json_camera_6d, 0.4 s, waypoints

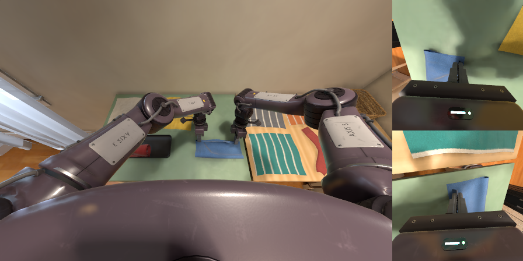R 234 67 771, 0 78 63, 0 63 -78, 2. L 18 54 780, 0 78 63, 1 -63 78, 2. Base. Head 0 60. Camera 1509, 0 -49 -87
{"right": {"position": [0.234, 0.067, 0.771], "rotation": [1.000, 0.004, -0.002, -0.004, 0.630, -0.777], "gripper": 0.002}, "left": {"position": [0.018, 0.054, 0.780], "rotation": [-1.000, -0.001, 0.007, 0.006, -0.628, 0.778], "gripper": 0.002}, "base": [0.000, 0.000, 0.000], "head": [0.001, 1.051]}

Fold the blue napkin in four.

{"right": {"position": [0.234, 0.067, 0.773], "rotation": [1.000, 0.003, -0.002, -0.004, 0.630, -0.776], "gripper": 0.000}, "left": {"position": [0.019, 0.053, 0.782], "rotation": [-1.000, -0.002, 0.005, 0.005, -0.630, 0.776], "gripper": 0.002}, "base": [0.000, 0.001, 0.000], "head": [0.001, 1.049]}
